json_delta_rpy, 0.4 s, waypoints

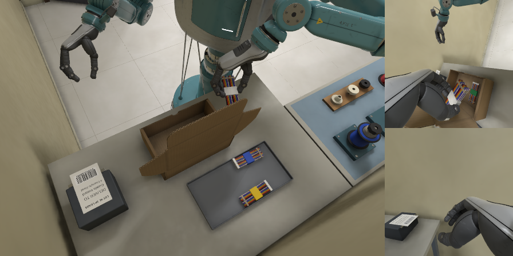R 574 -212 177, 53 51 -67, 76 -63 12, 28, tips 15 25 124, 21 68 125, 4 69 125. L 441 174 223, 21 22 -95, -57 82 7, 30, tips 16 -25 124, 21 -70 125, 4 -71 125. Base. Camera 849 235 742, -44 -16 -88, -47 88 7

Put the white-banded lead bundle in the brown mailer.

{"right": {"grip": 0.30, "thumb": {"thumb_x": 0.1, "thumb_y": -0.4, "thumb_z": 0.0}, "index": {"index_x": -0.1, "index_y": -0.6, "index_z": 0.0}, "middle": {"middle_x": 0.0, "middle_y": 0.2, "middle_z": 0.1}}, "left": {"position": {"x": 59.0, "y": -49.0, "z": -108.5}, "rotation": {"roll": -1.3, "pitch": -3.9, "yaw": 22.8}, "grip": 0.16, "thumb": {"thumb_x": 2.6, "thumb_y": -23.1, "thumb_z": -7.1}, "index": {"index_x": -0.6, "index_y": 16.8, "index_z": -4.9}, "middle": {"middle_x": 0.3, "middle_y": 6.6, "middle_z": -1.9}}, "base": {"forward": 0.1, "left": 0.0, "turn_left": 0.0}}
